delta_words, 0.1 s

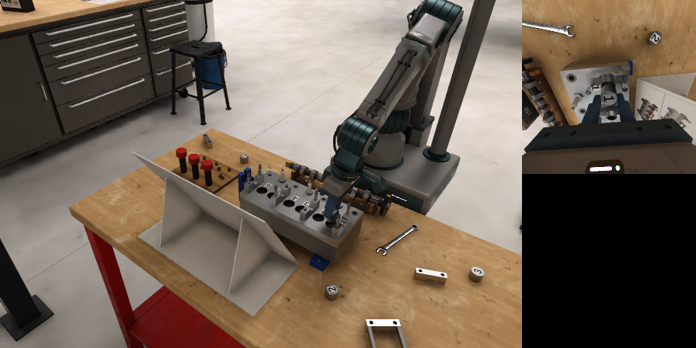R 179 634 739, -12 99 10, -62 0 -78, 30. Base. Camera 783, 0 58 81, 100 0 0

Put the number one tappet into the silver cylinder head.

R down 4 close 30 B500500500
